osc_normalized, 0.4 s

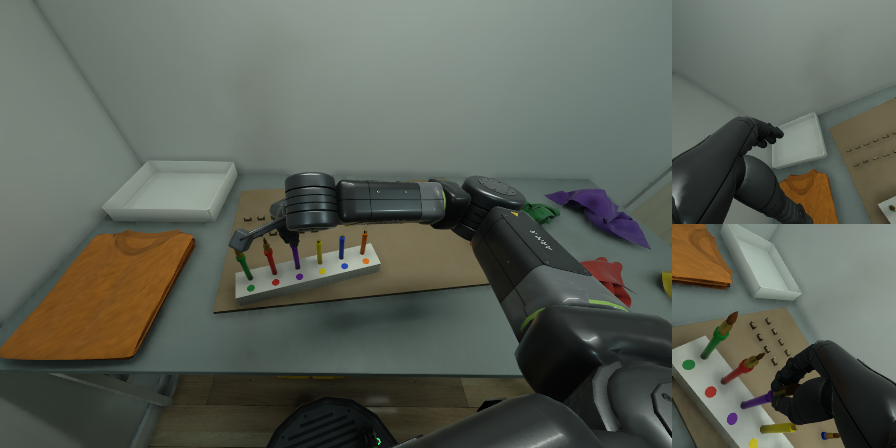R 448 -38 967, 7 -7 -99, 96 28 5, 4, tips 14 38 125, 24 54 125, 6 58 126, -10 43 56, -22 42 51. L 524 153 1371, 0 0 -100, -100 0 0, 96, tips 15 12 123, 21 -106 124, 4 -106 125, -13 -107 122, -28 -104 102. Base. Head -17 44. Camera 95 -24 1374, 66 -21 -72, -29 -96 1

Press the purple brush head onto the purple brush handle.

[-0.008, 0.001, -0.056, 0.000, 0.000, 0.000, 1.00, 0.000, 0.000, 0.000, 0.000, 0.000, 0.000, 0.000, 0.000, 0.000, 0.000, 0.000, 0.000, 0.000, 0.000, 0.000, -0.002, 0.000, 0.001, 0.000, 0.000, 0.000, -1.00, 0.000, 0.000, 0.000, 0.000, 0.000, 0.000, 0.000, 0.000, 0.000, 0.000, 0.000, 0.000, 0.000, 0.000, 0.000, 0.000, 0.000, 0.000, 0.000, 0.000]
